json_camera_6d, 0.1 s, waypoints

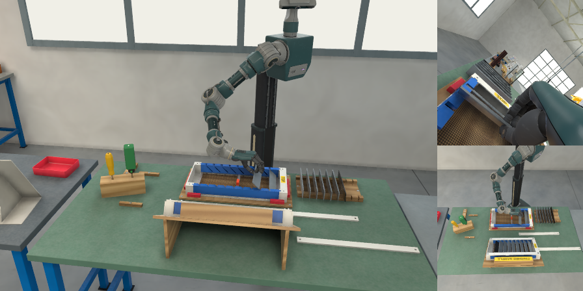R 175 117 1694, 51 84 20, 85 -45 -27, 0, tips 15 31 124, 19 44 118, 5 44 112, -12 68 121, -28 70 109. Base. Camera 926, 0 -90 -43
{"arm": {"position": [0.175, 0.117, 1.694], "rotation": [0.139, -0.306, 0.942, 0.850, -0.452, -0.273], "gripper": 0.000, "thumb": [0.015, 0.031, 0.124], "index": [0.019, 0.044, 0.118], "middle": [0.005, 0.044, 0.112], "ring": [-0.012, 0.068, 0.121], "little": [-0.028, 0.070, 0.109]}, "base": [0.000, 0.000, 0.000]}

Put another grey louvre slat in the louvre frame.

{"arm": {"position": [0.180, 0.122, 1.695], "rotation": [0.106, -0.334, 0.936, 0.848, -0.461, -0.261], "gripper": 0.000, "thumb": [0.016, 0.048, 0.119], "index": [0.020, 0.038, 0.115], "middle": [0.005, 0.041, 0.110], "ring": [-0.012, 0.068, 0.122], "little": [-0.028, 0.070, 0.109]}, "base": [0.000, 0.000, 0.000]}
